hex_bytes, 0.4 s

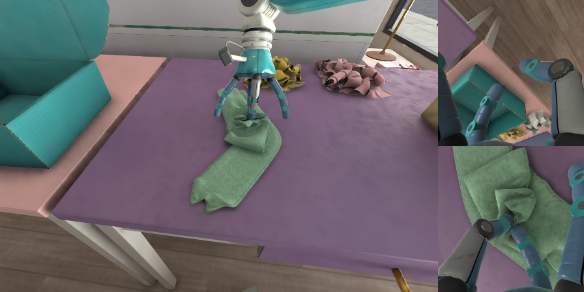R 72 247 347, -2 88 -48, 3 48 88, 0, tips 0 -5 124, 75 0 122, 0 8 123, -76 0 122. L -312 -16 18, -1 100 1, -2 1 -100, 30, tips 0 22 123, 95 0 110, 0 -21 123, -93 0 111. Base. Head -18 45. Camera 1086, 0 71 71, 100 0 0

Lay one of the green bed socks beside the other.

7DD83C845800800800FFF800800800800800800800800800800800800800800800800800800C3A800800800800800800800800800800800800800800800800800
